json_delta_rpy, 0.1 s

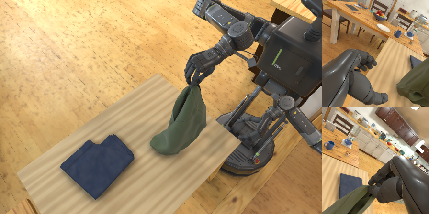R 574 -170 1310, 40 -12 -91, 87 -26 42, 0, tips 16 37 124, 22 51 126, 4 47 126, -12 47 122, -27 49 110. L 407 24 1003, 55 -67 -50, -77 -64 0, 69, tips 15 -5 125, 21 -89 125, 4 -89 125, -12 -90 122, -27 -88 109. Base. Camera 1005 124 1965, -36 -39 -85, -72 69 -1

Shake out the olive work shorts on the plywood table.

{"left": {"position": {"x": -0.5, "y": -0.8, "z": -0.2}}}
